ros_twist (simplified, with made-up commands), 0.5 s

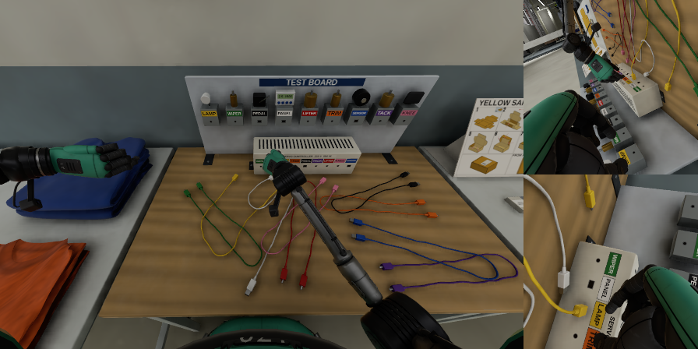R 582 -74 107, 64 -50 -58, 59 80 -4, 14, tips 15 26 124, 15 67 125, 6 43 74, -10 40 66, -22 40 59. L 490 362 235, 88 -29 -37, 34 94 7, 15, tips 15 -26 124, 15 -68 125, 7 -44 74, -10 -40 66, -21 -39 59. Base. Head 0 43. Camera 108 1 569, 69 0 -73, 0 -100 0

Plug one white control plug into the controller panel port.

right_twist: {linear: {x: 0.029, y: 0.081, z: -0.101}, angular: {x: 0.00, y: 0.09, z: -0.28}}
right_gripper: {position: 0.015}
right_thumb: {thumb_x: 0.000, thumb_y: 0.000, thumb_z: 0.000}
right_index: {index_x: 0.000, index_y: 0.000, index_z: 0.000}
right_middle: {middle_x: 0.000, middle_y: 0.000, middle_z: 0.000}
right_ring: {ring_x: 0.000, ring_y: 0.000, ring_z: 0.000}
right_little: {little_x: 0.000, little_y: 0.000, little_z: 0.000}
left_twist: {linear: {x: 0.000, y: 0.000, z: 0.000}, angular: {x: 0.00, y: 0.00, z: 0.00}}
left_gripper: {position: 0.015}
left_thumb: {thumb_x: 0.000, thumb_y: 0.000, thumb_z: 0.000}
left_index: {index_x: 0.000, index_y: 0.000, index_z: 0.000}
left_middle: {middle_x: 0.000, middle_y: 0.000, middle_z: 0.000}
left_ring: {ring_x: 0.000, ring_y: 0.000, ring_z: 0.000}
left_little: {little_x: 0.000, little_y: 0.000, little_z: 0.000}
cmd_vel: {linear: {x: 0.000, y: 0.000}, angular: {z: 0.000}}
head: {pan: 0.00, tilt: 0.00}
